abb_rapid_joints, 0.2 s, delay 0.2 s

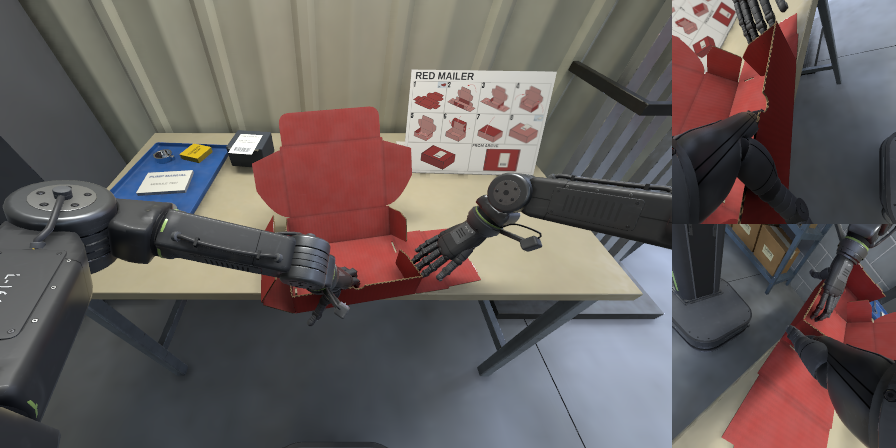R joints 96 56 -117 95 116 -58 -72, 473 -257 831, 2 -23 -97, -15 96 -23, 22, tips 47 87 62, 22 116 86, 5 127 88, -14 121 82, -33 104 71. L joints 84 26 -110 116 55 -60 59, 401 4 797, -19 17 -97, -73 63 26, 81, tips 12 31 89, 18 -110 90, 2 -115 88, -10 -111 87, -26 -105 70. Torso joints 668. Base. Head 0 47. Camera 132 -1 1338, 68 0 -73, 0 -100 0
T_ROB_R: MoveAbsJ [96.3,56.0,-117.4,95.1,116.4,-58.3,-71.9], vmax, fine, tool0;
T_ROB_R: g_MoveTo 21.9;
T_ROB_R: Set_thumb [46.6,87.2,62.4];
T_ROB_R: Set_index [21.8,116.5,86.3];
T_ROB_R: Set_middle [5.0,127.0,88.1];
T_ROB_R: Set_ring [-14.5,121.4,81.8];
T_ROB_R: Set_little [-33.4,103.8,70.9];
T_ROB_L: MoveAbsJ [84.1,26.4,-109.7,115.5,55.1,-60.0,59.4], vmax, fine, tool0;
T_ROB_L: g_MoveTo 80.6;
T_ROB_L: Set_thumb [12.5,31.3,89.0];
T_ROB_L: Set_index [17.9,-110.1,89.8];
T_ROB_L: Set_middle [2.0,-115.3,88.1];
T_ROB_L: Set_ring [-10.2,-111.0,87.3];
T_ROB_L: Set_little [-25.9,-104.8,70.4];
Set_torso [667.8];
Set_base [0.0,0.0,0.0];
Set_head [0.1,47.1];

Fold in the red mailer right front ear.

T_ROB_R: MoveAbsJ [100.3,50.6,-121.4,101.4,114.6,-56.3,-58.2], vmax, fine, tool0;
T_ROB_R: g_MoveTo 23.8;
T_ROB_R: Set_thumb [46.3,87.6,62.0];
T_ROB_R: Set_index [22.6,121.2,80.6];
T_ROB_R: Set_middle [3.0,128.0,86.1];
T_ROB_R: Set_ring [-14.5,120.8,82.5];
T_ROB_R: Set_little [-33.4,102.8,71.9];
T_ROB_L: MoveAbsJ [84.3,25.9,-109.8,114.6,57.3,-60.2,58.1], vmax, fine, tool0;
T_ROB_L: Set_thumb [13.2,31.3,89.1];
T_ROB_L: Set_index [17.9,-109.9,90.0];
T_ROB_L: Set_middle [4.3,-106.1,94.3];
T_ROB_L: Set_little [-26.2,-105.4,69.1];
Set_torso [665.5];
Set_base [0.2,0.1,0.0];
Set_head [0.0,47.1];
